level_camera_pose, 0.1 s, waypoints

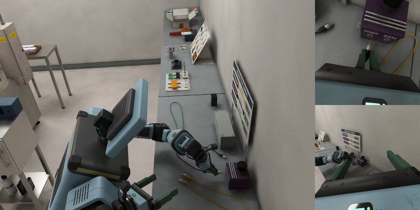R -46 731 597, 79 7 61, 60 -29 -75, 110. L 201 1108 970, 55 83 -3, -4 -1 -100, 13. Base. Camera 1163, -5 57 82, 100 9 0
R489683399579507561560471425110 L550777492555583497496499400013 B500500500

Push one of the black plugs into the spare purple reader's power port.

L551777493555583497496499400000
